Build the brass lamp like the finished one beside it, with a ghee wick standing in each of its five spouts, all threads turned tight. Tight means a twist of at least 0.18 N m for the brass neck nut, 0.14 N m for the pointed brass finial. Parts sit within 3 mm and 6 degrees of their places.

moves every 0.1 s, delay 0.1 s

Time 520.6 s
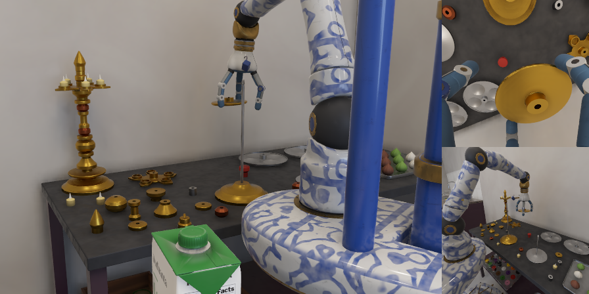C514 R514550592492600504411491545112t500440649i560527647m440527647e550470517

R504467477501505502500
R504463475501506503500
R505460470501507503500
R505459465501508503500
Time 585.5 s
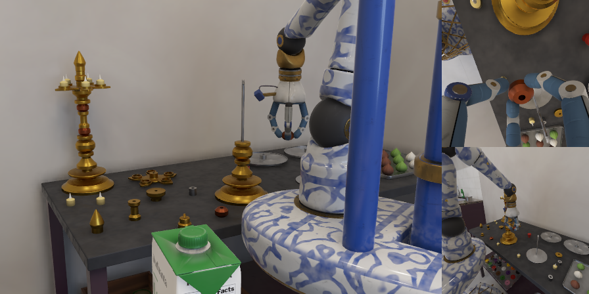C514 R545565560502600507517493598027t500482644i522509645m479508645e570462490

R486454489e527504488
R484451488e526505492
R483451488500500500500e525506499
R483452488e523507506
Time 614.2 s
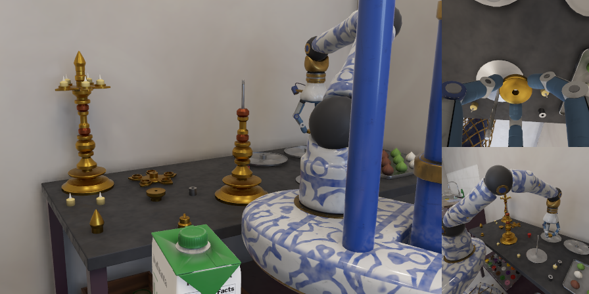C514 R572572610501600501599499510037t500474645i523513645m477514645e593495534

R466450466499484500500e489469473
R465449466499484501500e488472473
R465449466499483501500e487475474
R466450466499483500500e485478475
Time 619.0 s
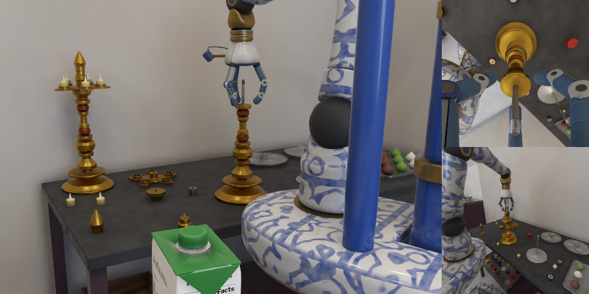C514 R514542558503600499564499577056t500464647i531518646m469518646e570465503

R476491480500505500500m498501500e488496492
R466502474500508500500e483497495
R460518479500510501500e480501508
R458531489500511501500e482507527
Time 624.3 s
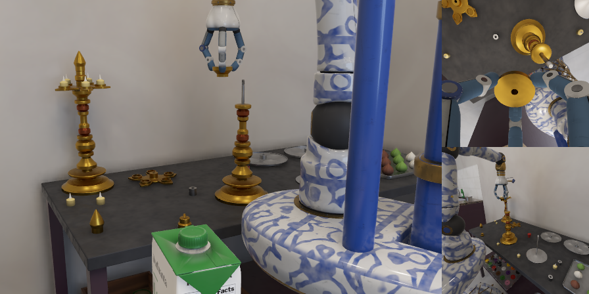C514 R504520553500600500582500443046t500468646i526515646m474515646e552461487

R516499501500505500500
hold
hold
R500500501500500499500
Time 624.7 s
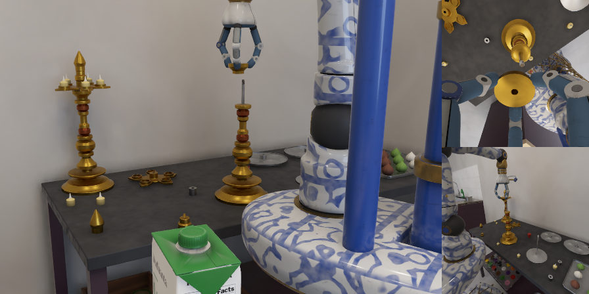C514 R512519553499600500577501436046t500468646i527515646m474515646e552460482

hold
hold
R505501506
R509503511501500501500
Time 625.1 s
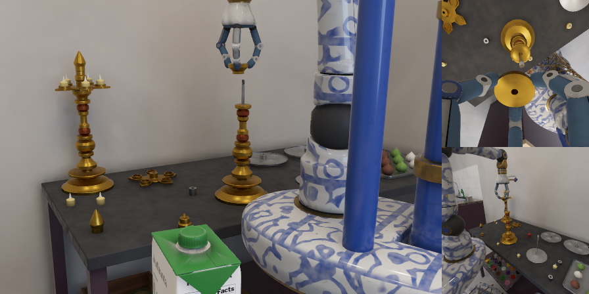C514 R512519554500600500577500436046t500468646i527515646m474515646e552460483

R509504511
R506504506
R503506503
R501508501
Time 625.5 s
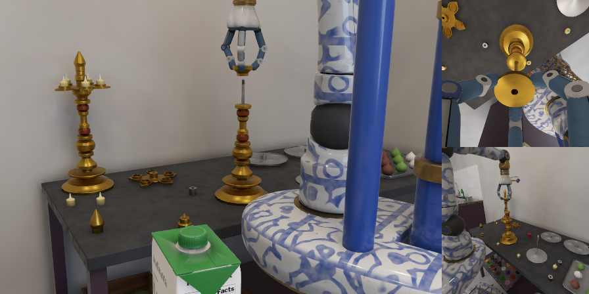C514 R515521557499600501577501436046t500468646i527514646m474515646e553460484

R500509500
R500511500
R500519500
R500526500
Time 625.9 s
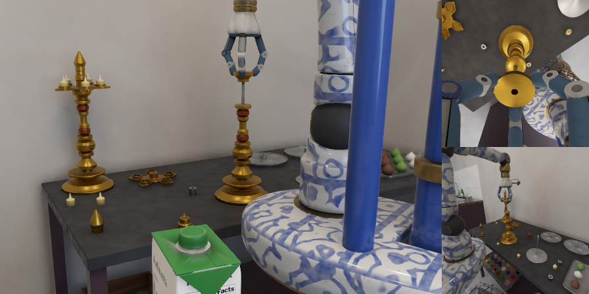C514 R515526558499600501577501436046t500468646i527514646m474515646e553460485

R500526500
R500521500
R500516500
R500512500t500508497i491496497m508494497
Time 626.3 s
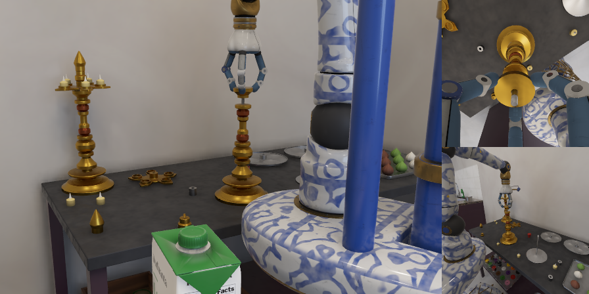C514 R515536558499600501577501436046t500468646i526515646m474515646e553460486

R500506500t500503499i497499499m503498499
Rt500499500i501500500m500501500
Rt500498500i501500500m499501500
Rt500498500i502500500m499501500
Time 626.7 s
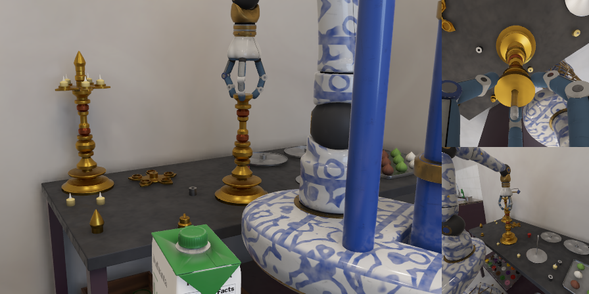C514 R515540558499600501577501436048t500467646i528515646m472516646e553460487

Rt500498500i502501500m498501500
R500500500t500495500i505503500m495502500
Ri505504500m495503500
Rt500496500m496502500
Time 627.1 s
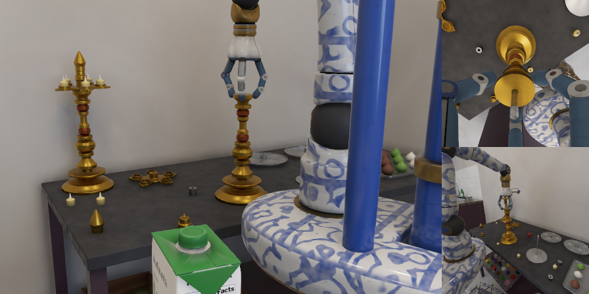C514 R515540558499600501577501436056t500463646i531517646m469518646e553460487

hold
hold
Ri501501500
Rm499500501
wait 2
R499492501
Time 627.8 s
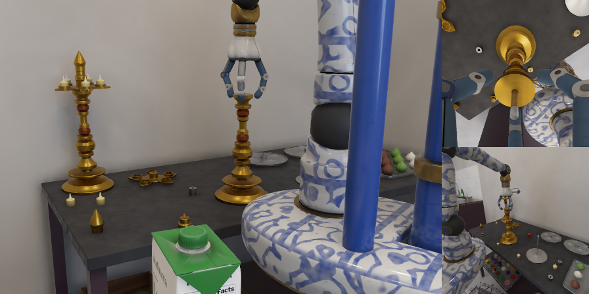C514 R515540558499600501577501436064t500460646i534520646m465520647e553461487

R497486503
R488487510
R478492517t500502501i498499501m503498500e506505532
R467497518500499500500t500507501i493496501m508496500
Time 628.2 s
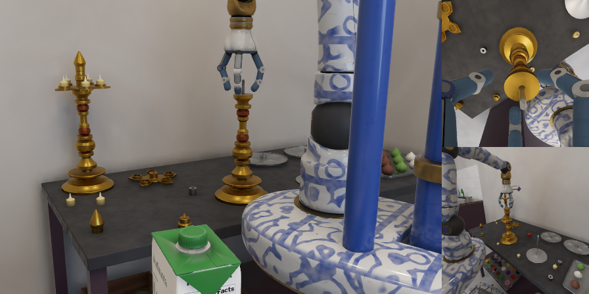C514 R511535561499600501577501436064t500460646i534520646m465520647e553461489

R460502514500498501500t500511500i490494500m511494499
R451512506500497501500t500502499i498498499m503499499e481511531
R448522502500496500500t500506499i493496498m507496498e466511520
R451532506500495500500t500505500i496498500m503498500e462514520
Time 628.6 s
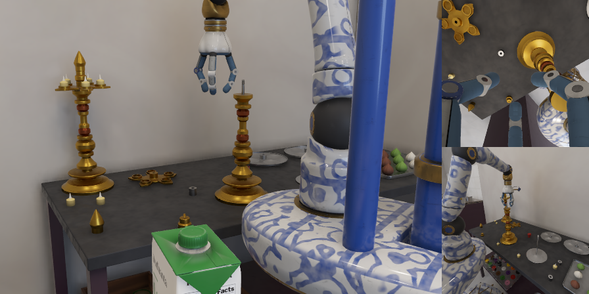C514 R493538566499600500579501439047t500468646i528516646m474515646e551465506

R457540515500494501500t500503499i496498499m504498499e466519527
R463544523500494501500t500500501i500500501m500500501e469524532
R466546525501495501500t500501500i499499500m501499500e467528529
R467547526501495501500t500506499i494496498m506496498e464531524
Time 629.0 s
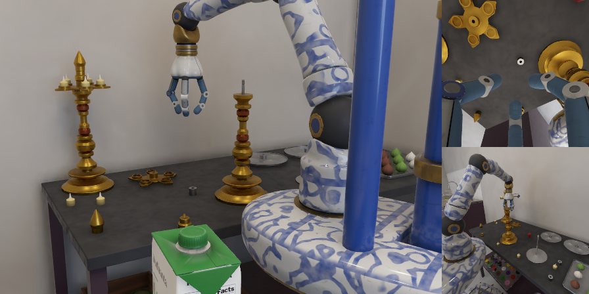C514 R475555573500600499584500446040t500471646i524514646m477514646e536474518

R467547526501495501500t500501500i499499500m501499500e464535524
R467547526501495500500t500504499i495497499m505497499
R468546526501495500500t500498501i503502502m497502502
R470543524501495501500
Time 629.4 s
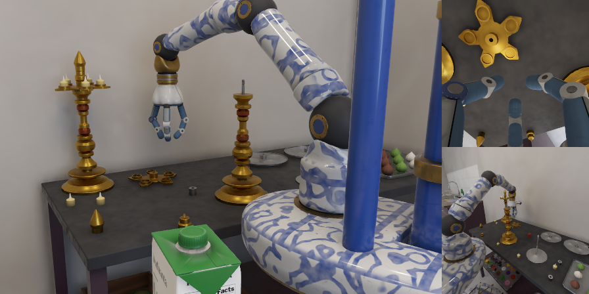C514 R461576584501600499588499452030t500475646i520511645m481511645e520490530

R474538522501495501500i503502501
R481529517501496501500
R487520512
R494509507501499501500
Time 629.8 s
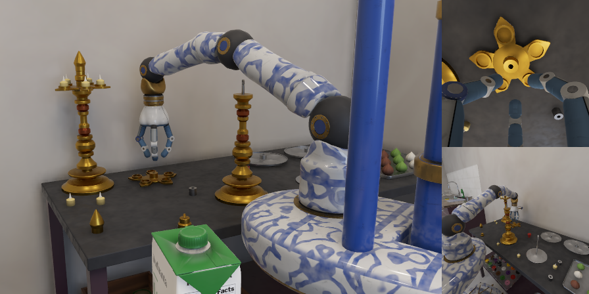C514 R451591592501600499591499458037t500473647i523513647m477513647e509510537

hold
hold
R500499500
R500501500
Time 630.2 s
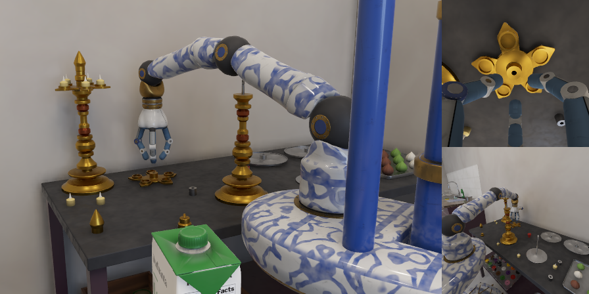C514 R450592593500600500591500458037t500473647i523513647m477513647e507514538

R499507501
R499514501
R499522501
R500525501
